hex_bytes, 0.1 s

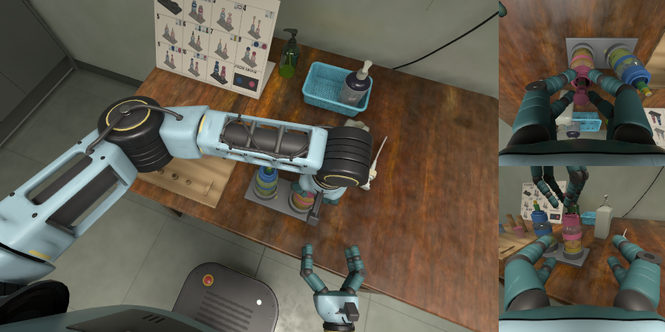R 183 580 52, 3 7 100, 100 0 -3, 82, tips 19 -49 131, 19 49 131, -19 49 131, -19 -49 131. L 147 519 182, 7 99 14, -93 1 37, 14, tips 19 16 131, 19 -15 131, -19 -16 131, -19 15 131. Base. Camera 711, 1 91 41, 100 -1 0

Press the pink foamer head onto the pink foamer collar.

8008008008008008004318008008008008008008008008008008008007F68007FE7F7847801DF6800800800800800800800800800800800800800800800
